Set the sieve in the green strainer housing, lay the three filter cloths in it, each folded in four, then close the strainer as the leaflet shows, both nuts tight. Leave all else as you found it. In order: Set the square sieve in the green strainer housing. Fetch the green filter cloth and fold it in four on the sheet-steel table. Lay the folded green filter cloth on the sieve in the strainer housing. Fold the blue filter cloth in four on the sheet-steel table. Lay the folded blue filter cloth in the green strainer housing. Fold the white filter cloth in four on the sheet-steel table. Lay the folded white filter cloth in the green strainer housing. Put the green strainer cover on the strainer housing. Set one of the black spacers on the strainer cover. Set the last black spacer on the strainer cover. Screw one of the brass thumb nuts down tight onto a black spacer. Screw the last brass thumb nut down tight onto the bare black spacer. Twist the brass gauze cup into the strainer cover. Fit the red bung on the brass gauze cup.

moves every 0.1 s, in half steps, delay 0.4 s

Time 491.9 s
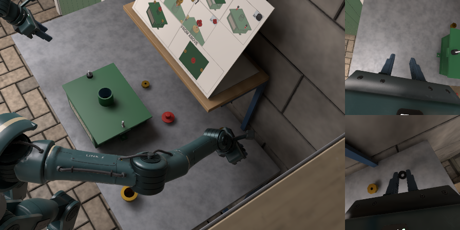C558 R576784394557578524539500408021e498704335 L400758495546585526550500413040e303691472

R425474500500468500500
R430474505500468500500
R433474509500468502500
R433474509498468502500
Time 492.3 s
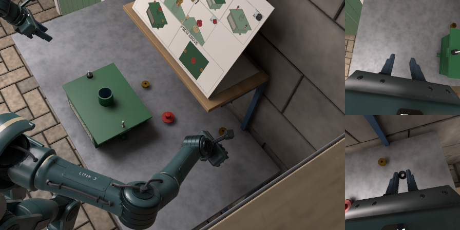C558 R556778391550579536558500419021e494700315 L400758495546585526550500413040e303691472

R432474507498470500500
R432474507500470500500
R432474507500468500500e477506471
R433474509500468500500
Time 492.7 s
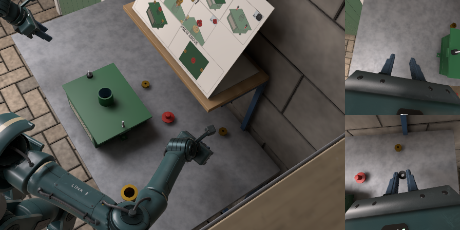C558 R542773392542578546574500432021e488700304 L400758495546585526550500413040e303691472

R433474511500470500500
R431476513500470500500
R430480520500470502500
R430484528500470502500
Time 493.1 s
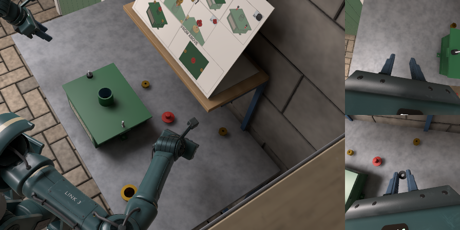C558 R525766394528579555589500455021e484700297 L400758495546585526550500413040e303691472

R428484532500468500500
R428486532500468500500
R428486532500470500500
R427488534500470500500
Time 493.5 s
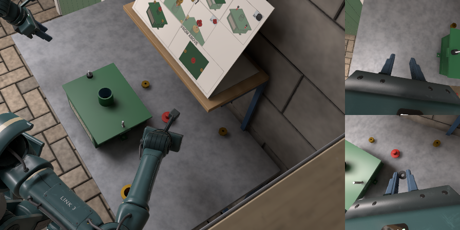C558 R510761397514579560597500476021e481700294 L400758495546585526550500413040e303691472

R425492535500470500500
R431498536500472500500
R438506532500476500500
R450510527500482502500
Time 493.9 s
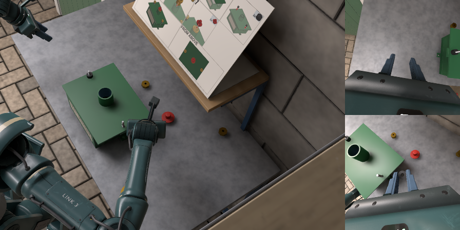C558 R494758404500579562600500500021e484699297 L400758495546585526550500413040e303691472

R465510520500488502500
R481506509
hold
R500500500
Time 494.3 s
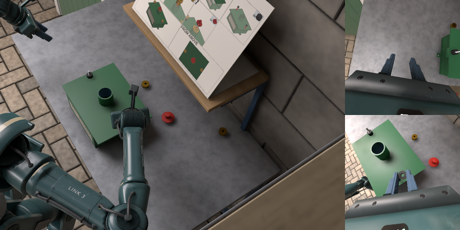C558 R478757411487579560598500521021e489699305 L400758495546585526550500413040e303691472

hold
hold
hold
R502500498
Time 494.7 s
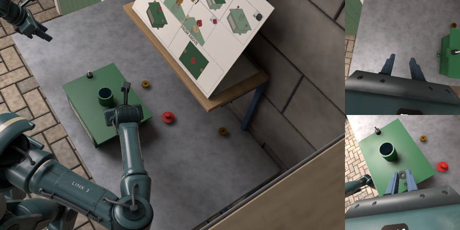C558 R473758414483579559596501527021e491699308 L400758495546585526550500413040e303691472

R503500493
R502502489
R502502488
R502502489
R502502489
R502502489
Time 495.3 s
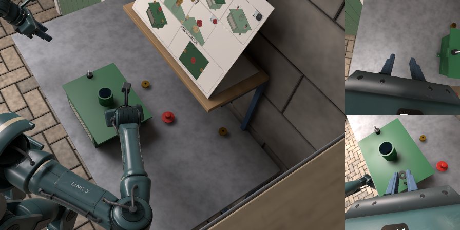C558 R474759413483579559596500527021e490699308 L400758495546585526550500413040e303691472

R502502489
R502504489
R502504489
R503504493
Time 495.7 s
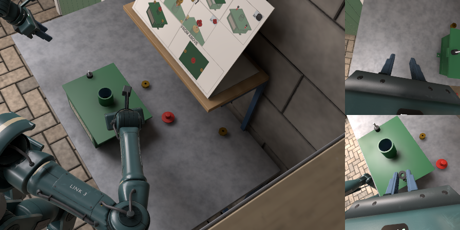C558 R474759410483579559596501526021e489699305 L400758495546585526550500413040e303691472

R502506498
R502508500
R500508500
R500506500
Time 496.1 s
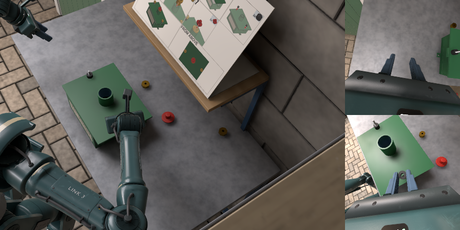C558 R475760408483579559596501526021e488699303 L400758495546585526550500413040e303691472

R500508500
R500510500
R500510500
R500510500
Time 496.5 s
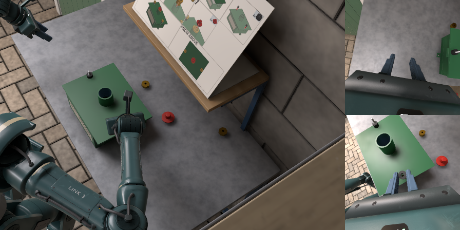C558 R475761408483579559596501526021e488699303 L400758495546585526550500413040e303691472

R500512500
R500512500
R500510500
R500510500
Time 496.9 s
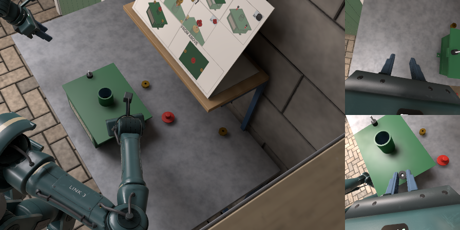C558 R475763408483579559596501526021e488699304 L400758495546585526550500413040e303691472

R500512500
R500512500
R500510500
R500508500
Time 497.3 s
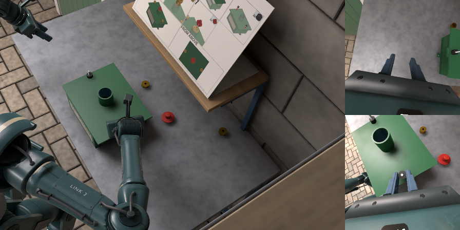C558 R475766408483579559596501526021e488699304 L400758495546585526550500413040e303691472

R500508500
R500508500
R502508500
R500500500
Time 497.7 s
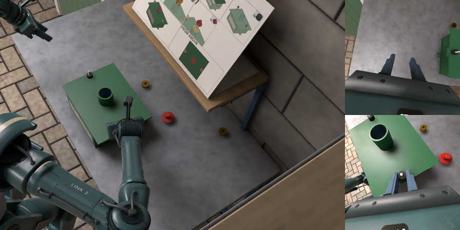C558 R475768408483579559596501526021e489699305 L400758495546585526550500413040e303691472

hold
hold
hold
hold
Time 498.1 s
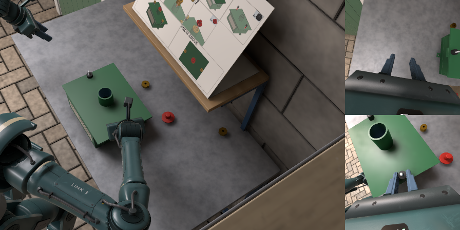C558 R475769408483578560596501526021e489699306 L400758495546585527550500413040e303691472

hold
R500500500500500500530
hold
hold
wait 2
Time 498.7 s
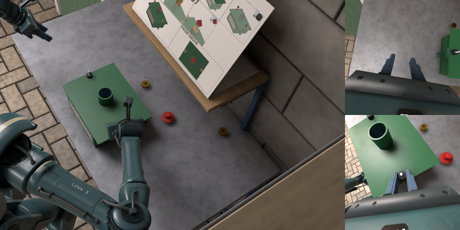C558 R475769408483579559596501526021e489699306 L400758495546585526550500413040e303691472

hold
hold
hold
R501478496498500498500
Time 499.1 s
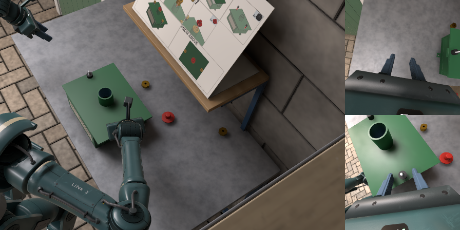C558 R475769408483579559596501526051e489699306 L400758495546585526550500413040e303691472

R503452493495498497500
R504438497495494493500
R507436505494490487500
R509458515493484481500
R510482523494480477500
R512494524496478474500
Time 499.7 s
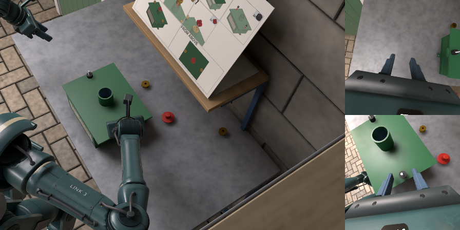C558 R475764407484580558596500527051e488699304 L400758495546585526550500413040e303691472

R512496524496478474500
R512494524494478475500
R512494524494478475500
R512494524496478474500
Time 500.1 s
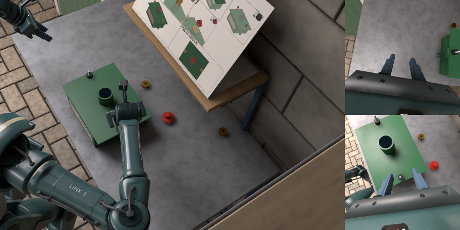C558 R477755410489584553592488538051e490698307 L400758495546585526550500413040e303691472

R512494522496478474500
R512494524494478475500
R512494524494478477500
R508498527494478479500
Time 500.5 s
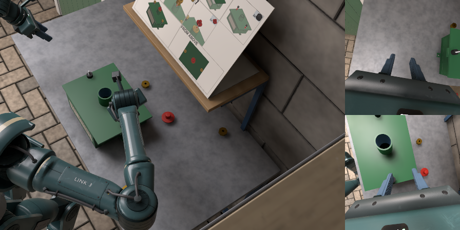C558 R480753416497588548580473554051e494698316 L400758495546585527550500413040e303691472

R505500530492476479500
R503504532491474479500
R501506532489474482500e508490551 Le500502500
R499508533487474484500
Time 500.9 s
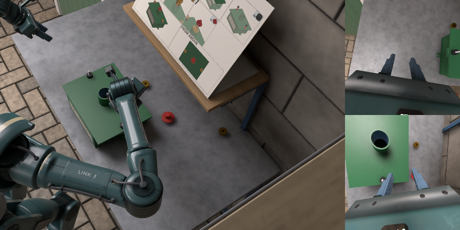C558 R483752421506589545563462568051e496698324 L400758495546585526550500413040e303691472

R501506532487474484500
R501506532489474484500
R501506532489472482500
R499506533489472482500
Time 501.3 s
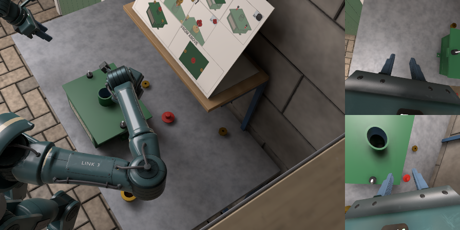C558 R483753428512591540542459581051e498697334 L400758495546585527550500413040e303691472

R499506533489474484500
R502506534489474484500
R502508534489474482500
R500510535489474484500
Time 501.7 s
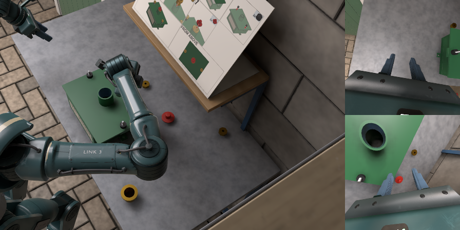C558 R484754435516593535518463591051e499696346 L400758495546585527550500413040e303691472

R500512535487474484500
R502524538487474484500
R503534544486472486500
R504540546486472488500
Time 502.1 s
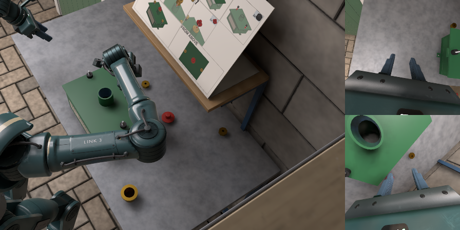C558 R484756443522593530494470595051e498696356 L400758495546585527550500413040e303691472

R502542546486474488500
R504546548486474488500
R506552548486474490500
R510564535486480500500
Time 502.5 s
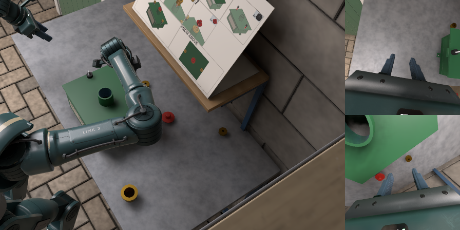C558 R484761451527593526472482594051e495696368 L400758495546585527550500413040e303691472

R514568522487490510500
R514556514492496511500
R510540509495498509500
R505520503
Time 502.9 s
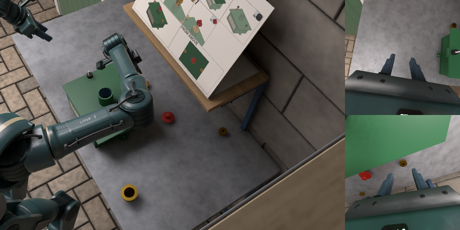C558 R485770461530593521454494589051e489700381 L400758495546585527550500413040e303691472

hold
R500500500
hold
hold
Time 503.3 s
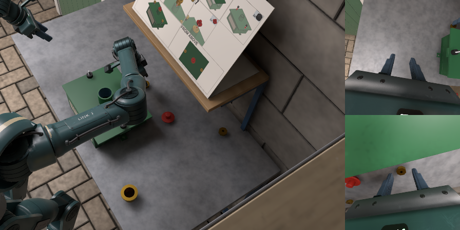C558 R488784466522596515447499585051e484707387 L400758495546585526550500413040e303691472

R504508499498500502500
R508514501495500507500
R512520502493500509500
R514520502494500511500
R512516500492500511500
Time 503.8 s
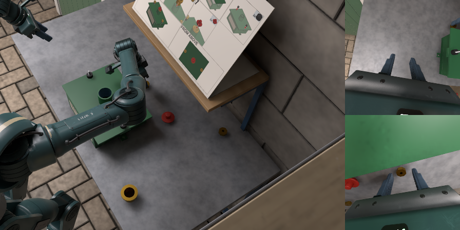C558 R488785466521597515447499585051e484708387 L400758495546585526550500413040e303691472

R509510503492500511500
R507508503492500511500
R507508503492500511500
R505508503494500511500
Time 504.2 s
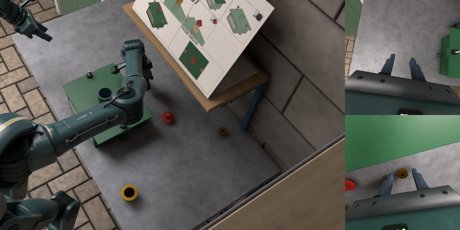C558 R491789466514599510447499585051e482711389 L400758495546585526550500413040e303691472

R502506502495500509500
R502504500495500507500
R500504500497500505500
R500502500
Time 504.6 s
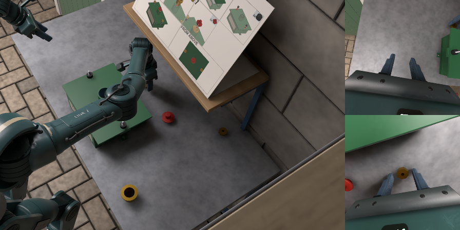C558 R492791467505600503448500585051e478713394 L400758495546585527550500413040e303691472

hold
R500500500500500500500
hold
hold
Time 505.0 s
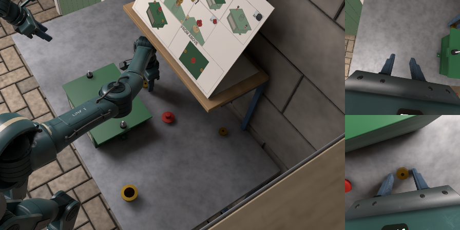C558 R492792467500600500448500585051e474715397 L400758495546585526550500413040e303691472

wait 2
R500502500
R502504500
R500506500
R500506502
R500504502
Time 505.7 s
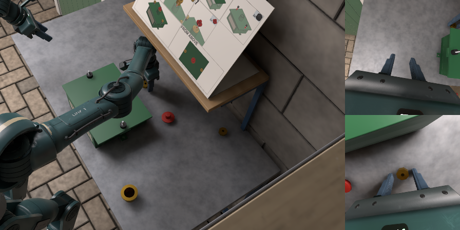C558 R492792467500600500448500585051e474715397 L400758495546585526550500413040e303691472

R500504500
R500504498
R500500500
hold
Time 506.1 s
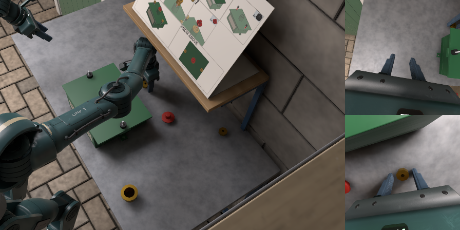C558 R492793467500600500448500585051e473716398 L400758495546585526550500413040e303691472

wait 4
R500500500500500500460
R500500498500500500460
R500500498500500500460
R500500500500500500463
hold
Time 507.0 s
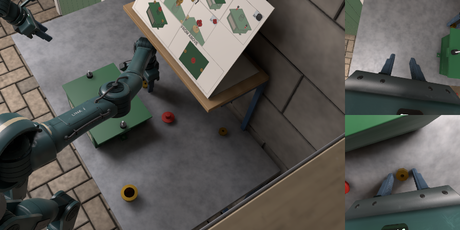C558 R492794467500600500448500585050e473716398 L400758495546585526550500413040e303691472

hold
hold
hold
R498496498503500495500
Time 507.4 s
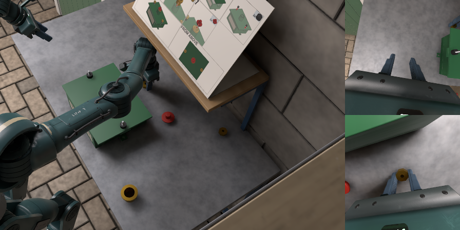C558 R492794467500600500448500585029e473716397 L400758495546585526550500413040e303691472

R495492497506500489500
R493484495509500482500
R489478496513500480500
R485472496515500479500
R481464497515500479500
R477448498513500482500
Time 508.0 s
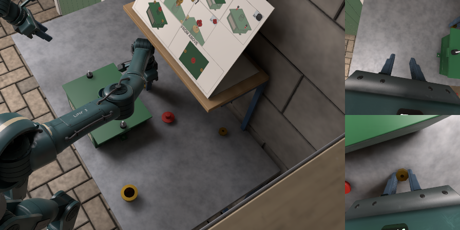C558 R492793466504600503447500585029e477715395 L400758495546585526550500413040e303691472

R474436500512500484500
R470432501506500487500
R466434502503500491500
R458436503500500500500
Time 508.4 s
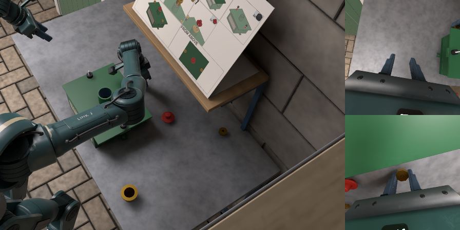C558 R489787465520597514447499585029e484709388 L400758495546585526550500413040e303691472

R454440502499500504500
R448444503495500507500
R445450501492500511500
R443464497488500516500
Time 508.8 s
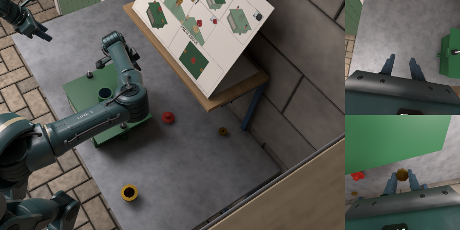C558 R482772466530593520447499585029e486700386 L400758495546585526550500413040e303691472

R439478496487500520500
R436484494485500523500
R436486492485500523500
R439500488489500518500
